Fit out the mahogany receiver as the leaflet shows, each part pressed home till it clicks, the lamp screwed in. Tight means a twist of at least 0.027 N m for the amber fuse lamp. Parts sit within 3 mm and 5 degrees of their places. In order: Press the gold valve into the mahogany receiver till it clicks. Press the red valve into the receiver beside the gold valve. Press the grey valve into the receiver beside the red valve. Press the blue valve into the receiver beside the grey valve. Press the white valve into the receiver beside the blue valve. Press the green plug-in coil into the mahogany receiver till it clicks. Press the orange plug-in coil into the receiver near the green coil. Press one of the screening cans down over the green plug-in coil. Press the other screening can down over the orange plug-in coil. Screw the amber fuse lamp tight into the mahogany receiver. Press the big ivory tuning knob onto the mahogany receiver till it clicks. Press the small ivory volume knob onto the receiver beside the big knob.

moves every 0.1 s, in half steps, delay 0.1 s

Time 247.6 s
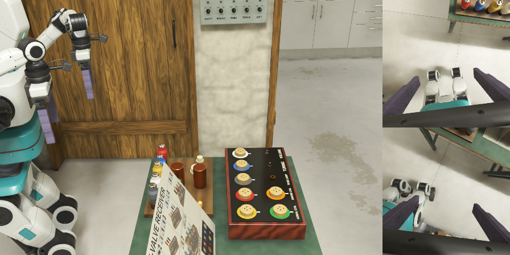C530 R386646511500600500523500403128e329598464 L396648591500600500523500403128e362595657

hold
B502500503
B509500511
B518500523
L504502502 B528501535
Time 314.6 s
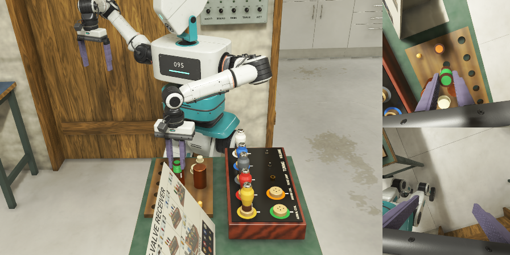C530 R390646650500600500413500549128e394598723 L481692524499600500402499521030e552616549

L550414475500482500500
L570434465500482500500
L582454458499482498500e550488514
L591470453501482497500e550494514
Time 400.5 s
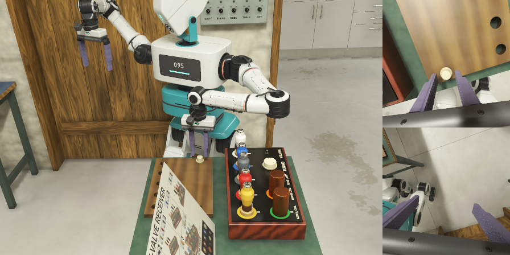C530 R390647650500600500413500549128e394598723 L500719577500600500402500521042e570648548

L500528500
L500516500
hold
hold
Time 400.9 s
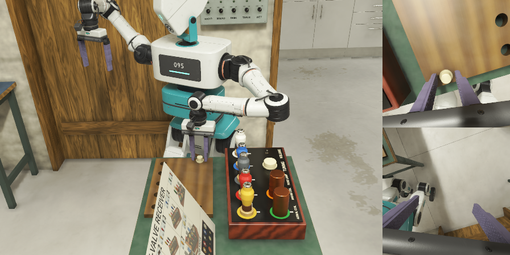C530 R390647650500600500413500549128e394598723 L500724577500600500402500521042e570651548

L500500500500500500460
L500500500500500500460
L500500500500500500460
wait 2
L500500500500500500477
hold
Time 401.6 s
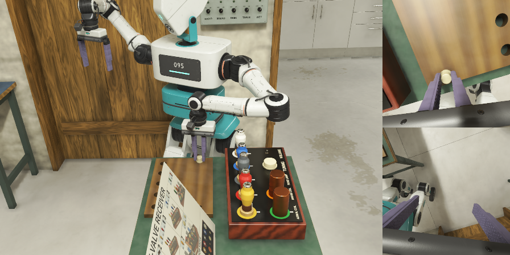C530 R390647650500600500413500549128e394598723 L500724577500600500402500521023e570651548

hold
L500478500
L500450500
L500420500e496454498
Re498500501 L500400500e498444497
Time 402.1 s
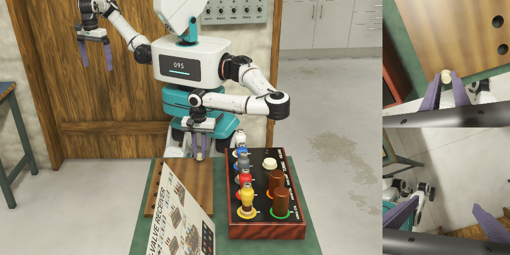C530 R390647650500600500413500549128e394598723 L500719577500600500402500521023e570649548

L500390500e497444499
L503390501e497444502
L509390499
L521394497
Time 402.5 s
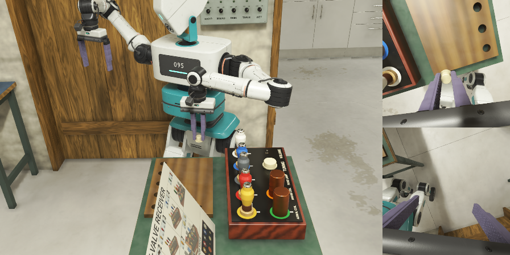C530 R390647650500600500413500549128e394598723 L500696577499600500402499521023e570637548

L550416491
L580442485
L600472480
L609492479
